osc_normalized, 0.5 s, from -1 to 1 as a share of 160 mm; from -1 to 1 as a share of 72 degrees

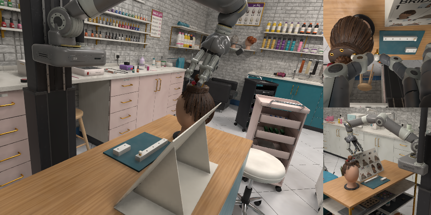R 688 197 343, -21 1 -98, -6 -100 0, 10, tips 0 -19 175, 30 103 174, 0 14 177, -30 95 176. Base. Camera 963 -597 454, -48 82 -30, 84 53 11

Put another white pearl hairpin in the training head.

[-0.112, 0.629, 0.136, -0.001, -0.001, 0.353, 1.00, 0.000, 0.000, 0.000, 0.000, 0.000, 0.000, 0.000, 0.000, 0.000, 0.000, 0.000, 0.000, 0.000, 0.000, 0.000]
